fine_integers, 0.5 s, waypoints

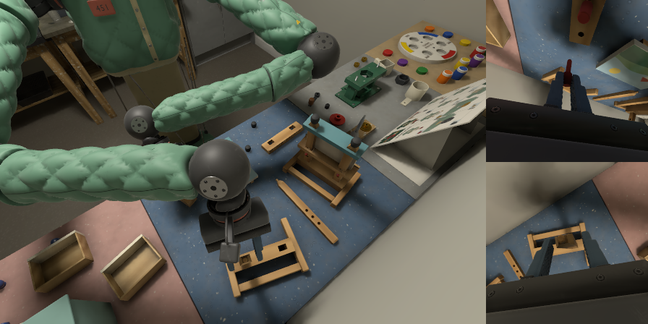R 946 87 219, 42 -3 -91, -7 -100 0, 46. L 685 6 105, 63 17 -76, -39 91 -12, 13. Camera 1037 70 691, -52 17 -83, 38 92 -4
94633,8745,21937,30504,-1115,6756,4598,68515,553,10541,-5437,23732,292,1256

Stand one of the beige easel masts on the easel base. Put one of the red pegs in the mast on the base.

94649,8705,21676,30488,-1109,6811,46,73186,2664,12681,-10464,20597,-1136,46
